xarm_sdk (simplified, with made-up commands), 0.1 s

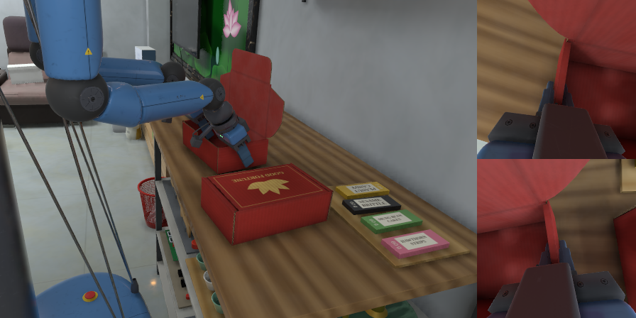R 483 -118 39, 54 1 -84, 1 -100 -1, 14. L 479 112 38, 53 0 -85, 0 -100 0, 14. Base. Camera -20 -881 431, 49 78 -39, 86 -51 7
right.set_servo_cartesian([483.1, -117.8, 38.9, -179.4, -32.4, 0.0])
right.set_gripper_position(126)
left.set_servo_cartesian([479.3, 112.3, 37.9, -180.0, -32.2, 0.0])
left.set_gripper_position(125)
base.move(0.0, 0.0, 0.0)

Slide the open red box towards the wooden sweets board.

right.set_servo_cartesian([483.3, -116.3, 38.9, -179.3, -32.3, 0.2])
right.set_gripper_position(95)
left.set_servo_cartesian([479.7, 113.2, 37.3, -180.0, -32.2, -0.1])
left.set_gripper_position(94)
base.move(-3.6, -36.5, 1.6)
